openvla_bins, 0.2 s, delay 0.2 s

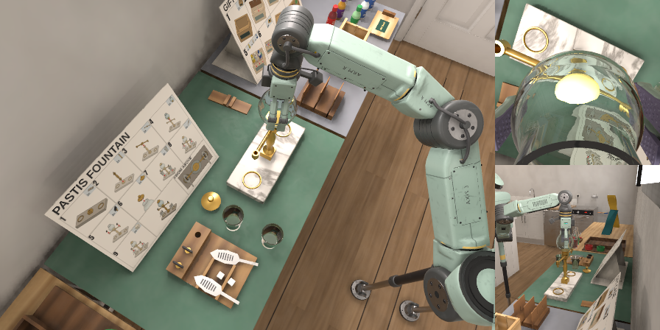R 74 -141 843, -4 44 90, -8 89 -44, 97. Base. Camera 961, 4 -44 -90

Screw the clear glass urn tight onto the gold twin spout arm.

127 129 129 130 128 129 234 128 128 128
